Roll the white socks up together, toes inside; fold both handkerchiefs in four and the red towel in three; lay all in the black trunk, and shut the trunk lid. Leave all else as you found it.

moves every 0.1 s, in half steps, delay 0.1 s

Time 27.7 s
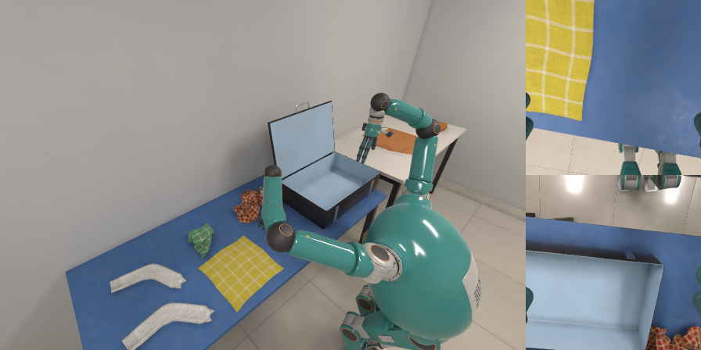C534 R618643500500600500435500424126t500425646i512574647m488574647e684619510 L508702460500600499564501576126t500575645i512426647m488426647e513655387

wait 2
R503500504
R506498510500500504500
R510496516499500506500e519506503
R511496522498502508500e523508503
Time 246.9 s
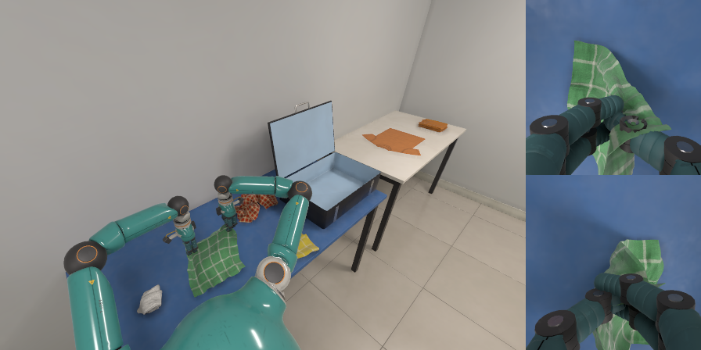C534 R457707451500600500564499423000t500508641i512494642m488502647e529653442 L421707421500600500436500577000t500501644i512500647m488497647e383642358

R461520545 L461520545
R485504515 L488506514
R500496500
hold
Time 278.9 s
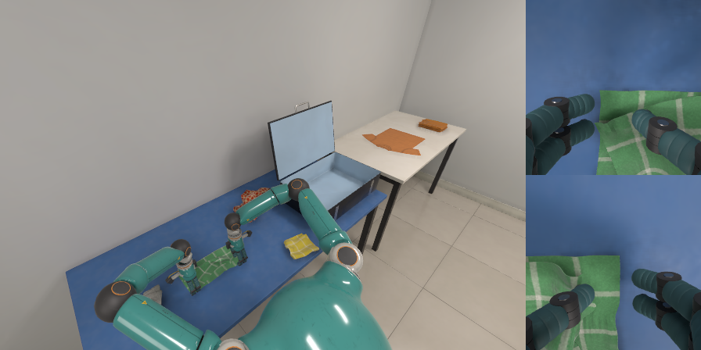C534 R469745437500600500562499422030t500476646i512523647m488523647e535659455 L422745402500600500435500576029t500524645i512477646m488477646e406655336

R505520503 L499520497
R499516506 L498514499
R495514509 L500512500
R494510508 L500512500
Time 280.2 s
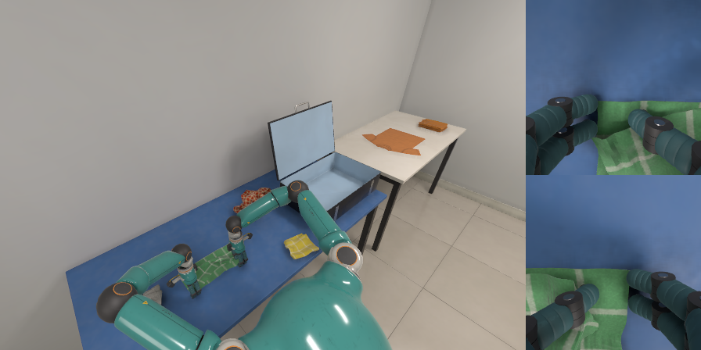C534 R468750438500600500562500422020t500481646i512517647m488519647e535662456 L422750402500600500435500576022t500520645i512480646m488481646e405658337

Rt500505500i500494500m500495500 Li500504500m500504500
Rt500505500i500494500m500495500 Lt500496500i500504500m500504500
Rt500505500i500494500m500495500 Li500504500m500504500
Rt500505500i500494500m500495500 Lt500497500i500504500m500504500
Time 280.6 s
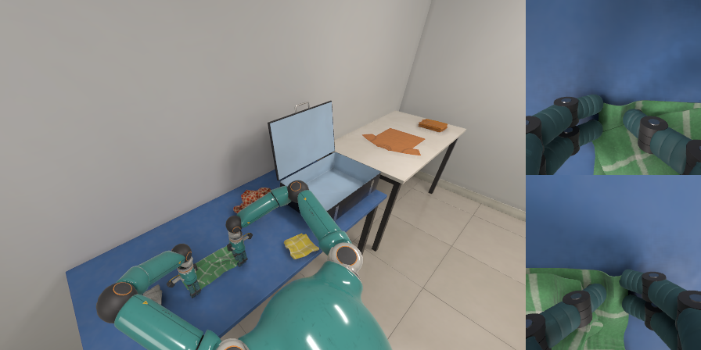C534 R468750438500600500562500422009t500486646i512511647m488514647e535662456 L422750402499600500435500576014t500516645i512484646m488485646e405658337

Rt500505500i500494500m500495500 Lt500497500i500504500m500504500
Rt500505500i500494500m500495500 Lt500497500i500504500m500504500
Rt500505500i500494500m500495500 Lt500497500i500504500m500504500
Rt500506500m500494500 Lt500497500i500504500m500504500
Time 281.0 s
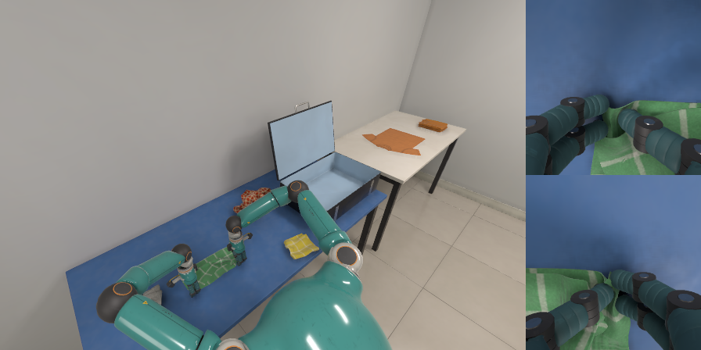C534 R468750438500600500562500422000t500492646i512505647m488508647e535662456 L422750402499600500435500576006t500512645i512489646m488489646e405658337

Rt500506500m500494500 Lt500497501i500504500m500504500
Rt500508496i500492496m500494497 Lt500497501i500504500m500504500
Rt500521488i500482490m500483491 Lt500497500i500504500m500504500
Rt500532478i500473484m500474485 Lt500496500i500505500m500505500
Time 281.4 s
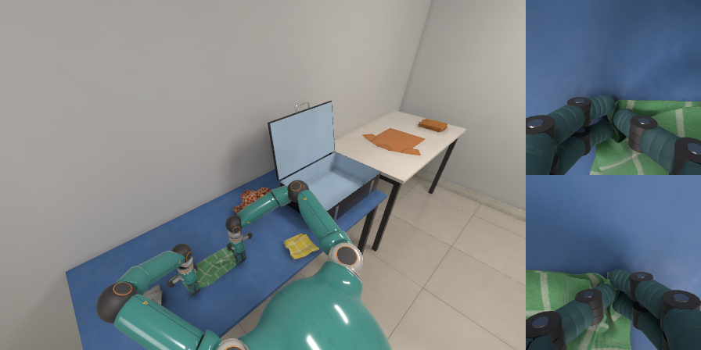C534 R468749438500600500562500422000t500494647i512504648m488506648e535662456 L422750402499600500435499576000t500509645i512493647m488493647e405658337

Rt500535475i500471482m500471483 Lt500497500i500505500m500506500
Lt500499500m500504500
Lt500486493i500512494m500512494
Lt500473484i500521488m500521488
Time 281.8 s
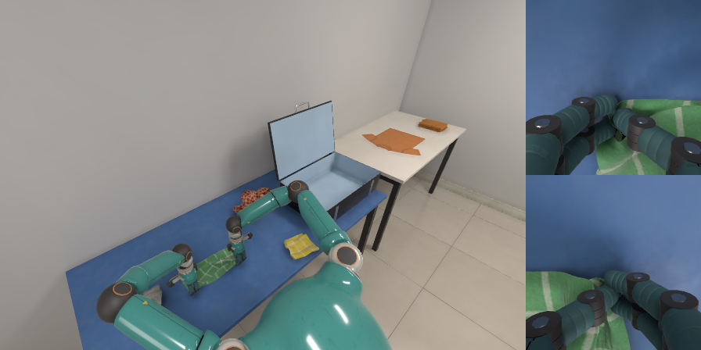C534 R469750438500600500562500422000t500496645i512501647m488504647e535662456 L422750402499600500435499576000t500509646i512495648m488495648e405658337

Lt500466477i500527483m500527483
hold
Lt500470479
hold
